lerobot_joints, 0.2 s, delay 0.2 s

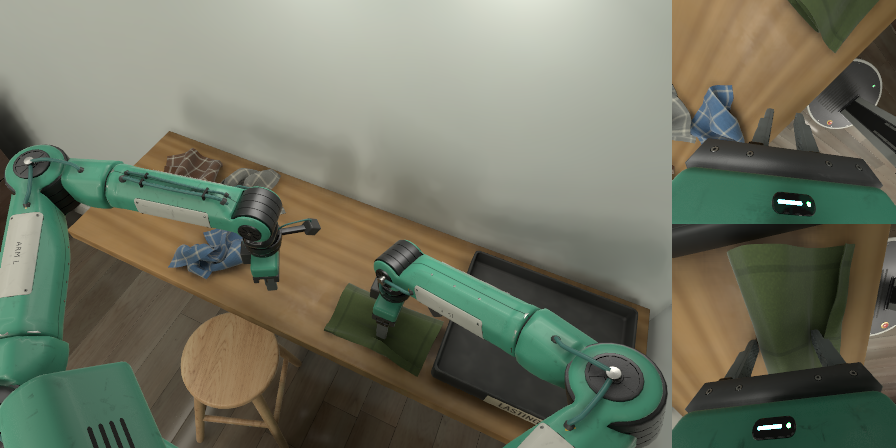R joints 106 27 -118 102 -80 68 -22, 570 -105 18, 1 -1 -100, -100 -2 -1, 78. L joints 101 40 -96 116 98 -87 16, 500 134 109, 1 -1 -100, -86 -50 0, 30. Torso joints 575. Base. Camera 133 -191 927, 53 26 -80, 44 -90 0
{"right_j1.pos": 105.8, "right_j2.pos": 27.2, "right_j3.pos": -117.7, "right_j4.pos": 101.7, "right_j5.pos": -80.3, "right_j6.pos": 67.8, "right_j7.pos": -21.7, "right_grip.pos": 71, "left_j1.pos": 100.9, "left_j2.pos": 39.6, "left_j3.pos": -95.9, "left_j4.pos": 116.3, "left_j5.pos": 97.6, "left_j6.pos": -86.7, "left_j7.pos": 16.2, "left_grip.pos": 28, "t1.pos": 575.0, "forward.pos": 0.0, "left.pos": 0.0, "turn_left.pos": 0.0}

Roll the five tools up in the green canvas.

{"right_j1.pos": 105.7, "right_j2.pos": 27.2, "right_j3.pos": -117.6, "right_j4.pos": 101.6, "right_j5.pos": -80.1, "right_j6.pos": 68.0, "right_j7.pos": -21.9, "right_grip.pos": 63, "left_j1.pos": 100.9, "left_j2.pos": 39.6, "left_j3.pos": -95.9, "left_j4.pos": 116.3, "left_j5.pos": 97.6, "left_j6.pos": -86.7, "left_j7.pos": 16.2, "left_grip.pos": 28, "t1.pos": 575.0, "forward.pos": 0.0, "left.pos": 0.0, "turn_left.pos": 0.0}
